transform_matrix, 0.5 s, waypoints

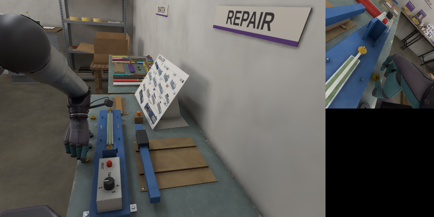R 397 -45 23, 0 0 -100, -1 -100 0, 19, tips 17 23 106, 17 71 107, 6 43 74, -10 40 66, -22 39 59. Base. Camera 497 -621 511, 25 86 -45, 97 -24 8
matrix: 1.000 -0.009 0.000 0.397 -0.009 -1.000 -0.003 -0.045 0.000 0.003 -1.000 0.023; gripper: 0.019; thumb: 0.017 0.023 0.106; index: 0.017 0.071 0.107; middle: 0.006 0.043 0.074; ring: -0.010 0.040 0.066; little: -0.022 0.039 0.059
base: 0.000 0.000 0.000

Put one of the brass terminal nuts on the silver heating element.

matrix: 1.000 -0.008 0.000 0.396 -0.008 -1.000 -0.003 -0.044 0.000 0.003 -1.000 0.001; middle: 0.006 0.044 0.074
